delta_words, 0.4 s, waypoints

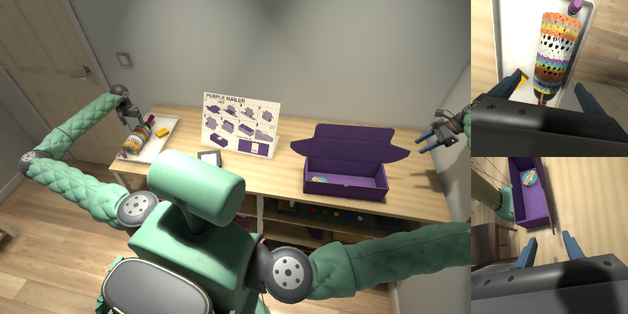R 719 843 788, -57 82 7, 18 3 98, 50. L -638 942 1148, 0 100 0, -97 0 24, 105. Base. Camera 1902, -5 74 68, 100 7 0

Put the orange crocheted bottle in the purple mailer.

R away 1 L right 1 down 90 ccw 1 B500500500
